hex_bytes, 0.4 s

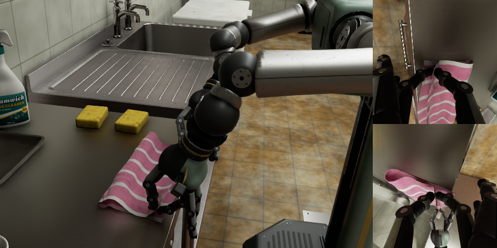R 19 499 897, -45 69 -57, 89 42 -19, 0, tips 0 -9 146, 23 84 142, 0 8 148, -23 84 142. L -36 494 625, -43 90 7, -88 -43 19, 0, tips 0 7 146, 23 -87 141, 0 -10 148, -23 -78 145. Camera 529, 2 45 89, 100 -4 0

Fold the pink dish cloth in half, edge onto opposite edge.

8128268048837F0798FFF8008008008008008008008008008008008007F97CB81774E7E77F7FFF800800800800800800800800800800800800
